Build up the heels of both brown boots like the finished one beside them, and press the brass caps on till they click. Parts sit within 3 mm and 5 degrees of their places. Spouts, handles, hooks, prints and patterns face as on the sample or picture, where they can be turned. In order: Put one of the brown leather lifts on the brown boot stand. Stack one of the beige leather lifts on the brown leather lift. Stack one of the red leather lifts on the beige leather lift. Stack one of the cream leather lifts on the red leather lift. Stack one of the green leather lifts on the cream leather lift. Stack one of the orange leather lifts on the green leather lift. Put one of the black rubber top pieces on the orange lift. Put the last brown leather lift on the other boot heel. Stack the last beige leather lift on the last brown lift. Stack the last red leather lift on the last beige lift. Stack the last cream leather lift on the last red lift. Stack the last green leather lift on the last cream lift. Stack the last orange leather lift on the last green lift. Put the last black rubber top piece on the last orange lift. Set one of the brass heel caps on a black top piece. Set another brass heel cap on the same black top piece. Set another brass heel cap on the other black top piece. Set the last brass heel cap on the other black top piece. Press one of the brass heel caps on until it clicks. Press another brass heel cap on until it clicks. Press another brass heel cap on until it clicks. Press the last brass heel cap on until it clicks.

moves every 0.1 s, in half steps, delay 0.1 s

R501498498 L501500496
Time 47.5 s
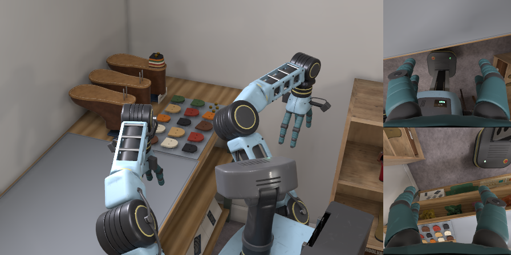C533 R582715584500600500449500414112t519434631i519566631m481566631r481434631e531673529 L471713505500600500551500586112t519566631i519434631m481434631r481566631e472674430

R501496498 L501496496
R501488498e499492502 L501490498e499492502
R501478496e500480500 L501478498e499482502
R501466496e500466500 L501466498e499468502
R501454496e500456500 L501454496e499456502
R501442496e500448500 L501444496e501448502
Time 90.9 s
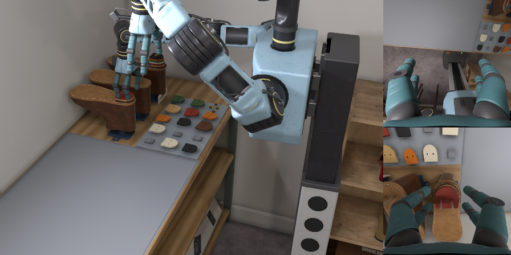C533 R447723658500600501466500406058t519463631i519537631m481538631r481461631e522676677 L471649568500600500526500597112t519566631i519434631m481434631r481566631e504611501

R618542452498504499500
R611564454
R602582455
R594594456498504499500
R588602456
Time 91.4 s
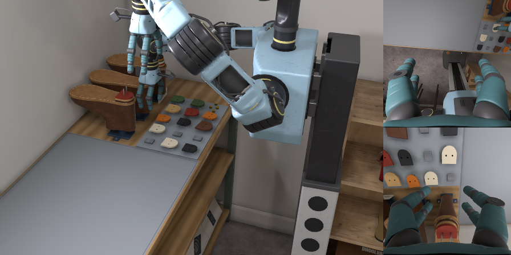C533 R468731650499600501464500407059t519463631i519537631m481538631r481462631e535683688 L471649568500600500526500597112t519566631i519434631m481434631r481566631e504611501

R580606460498504499500
R562602469
R546594476
R528572485
R516552490
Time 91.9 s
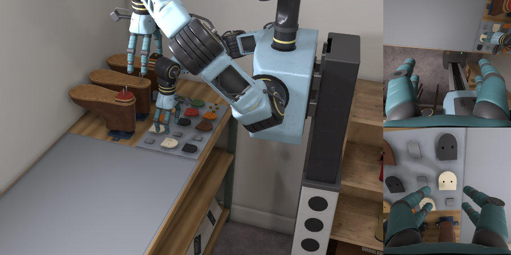C533 R482750643499600500462500407059t519463631i519537631m481538631r481462631e543692690 L471649568500600500526500597112t519566631i519434631m481434631r481566631e504611501

R507530495
hold
hold
hold
hold
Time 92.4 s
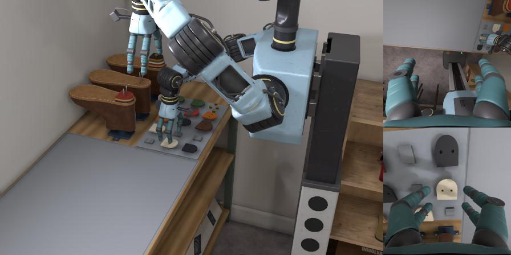C533 R484757642500600500462500407059t519463631i519537631m481538631r481462631e544694689 L471649568500600500526500597112t519566631i519434631m481434631r481566631e504611501

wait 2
R500512500
R500528500
R500540500
R500542500
R500536500
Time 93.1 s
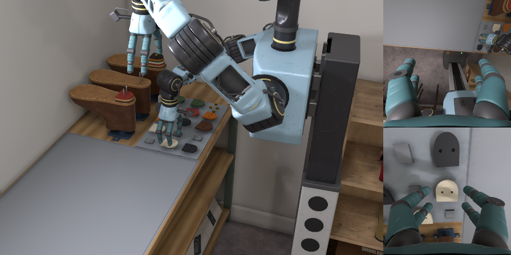C533 R484761642500600500462500407059t519463631i519537631m481538631r481462631e544695688 L471649568500600500526500597112t519566631i519434631m481434631r481566631e504611501

R500528500
R503518500
hold
hold
hold
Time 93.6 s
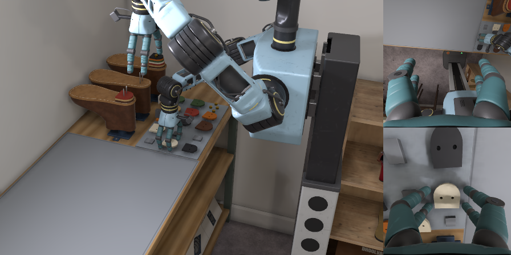C533 R484766642500600500462500407059t519463631i519537631m481538631r481462631e544697687 L471649568500600500526500597112t519566631i519434631m481434631r481566631e504611501

hold
R501498498t500505500i500495500m500495500r500505500
hold
R501496498t500505500i500495500m500495500r500505500
Rt500505500i500495500m500495500r500505500
Rt500505500i500495500m500495500r500505500
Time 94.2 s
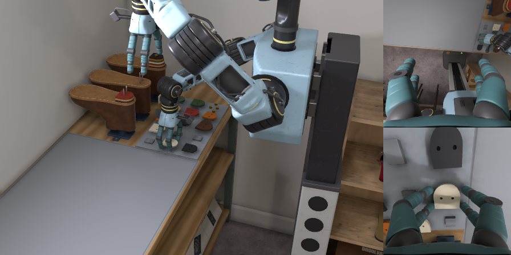C533 R484766642500600500462500407049t519468631i519533631m481533631r481467631e544697687 L471649568500600500526500597112t519566631i519434631m481434631r481566631e504611501

R500494500t500504500i500495500m500499500r500501500
R500476500t500504501i500495500r500499500
R499452502t500500501i500499500m500498500r500502500
R486422507t500503499i500494499m500492499r500508499
R472396515500498500500t500507498i500489498m500487498r500514498
